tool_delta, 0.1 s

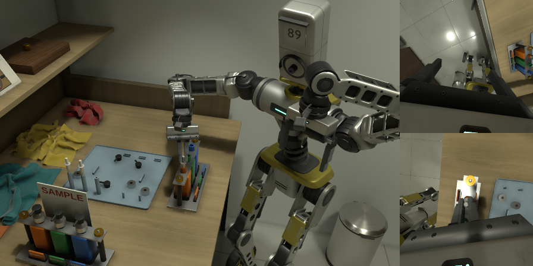R -31 788 1026, 6 93 -37, -99 0 -14, 9. L 276 533 723, 0 100 0, -67 0 74, 110. Base. Camera 977, 2 55 83, 100 -4 0

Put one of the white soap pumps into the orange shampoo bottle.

R494500516500500500499 L500500500 B500500500
